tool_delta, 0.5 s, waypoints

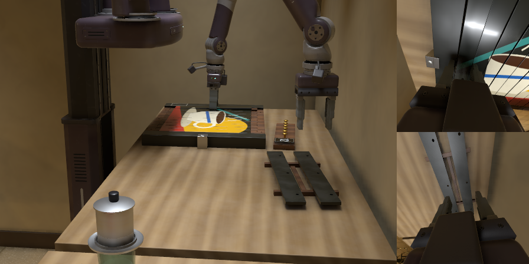R 284 309 1201, 1 100 0, 100 -1 -1, 59. L 57 407 1874, -3 100 0, -10 0 -99, 41. Base. Camera 456, 0 26 96, 100 0 0

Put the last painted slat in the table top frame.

R500500500 L513499497500504500503 B500500500
